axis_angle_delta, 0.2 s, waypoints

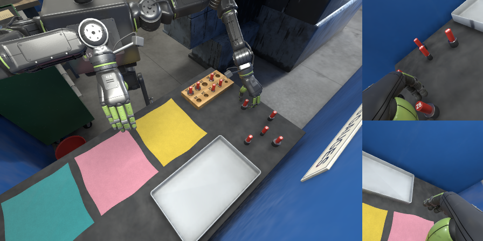R 424 45 273, 0 0 -100, 100 0 0, 96, tips 15 -12 123, 21 106 124, 4 106 125, -13 107 122, -28 104 102. L 377 573 47, 1 0 -100, -94 -35 -1, 40, tips 15 -19 125, 24 -75 125, 6 -75 125, -10 -40 66, -21 -39 59. Base. Camera 790 97 705, -53 18 -83, 34 94 -1

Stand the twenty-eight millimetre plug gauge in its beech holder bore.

right position: 0.0 0.0 0.0
left position: 0.0 0.0 0.0; gripper: 3.8; thumb: 0.0 -0.3 0.0; index: 0.0 0.3 0.0; middle: 0.0 0.3 0.0; ring: 0.0 0.0 -0.1; little: 0.0 0.0 0.0
base: 0.0 0.0 0.0
